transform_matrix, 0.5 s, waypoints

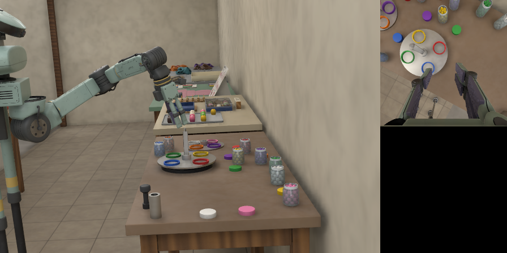R 762 -88 212, 30 9 -95, 31 -95 0, 52. Base. Camera 533 -1812 539, 15 97 -20, 98 -17 -5
matrix: 0.905 0.306 0.297 0.762 0.291 -0.952 0.094 -0.088 0.311 0.001 -0.950 0.212; gripper: 0.052
base: 0.000 0.000 0.000

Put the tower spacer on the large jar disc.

matrix: 0.836 0.532 0.135 0.697 0.526 -0.847 0.081 -0.278 0.157 0.004 -0.988 0.170
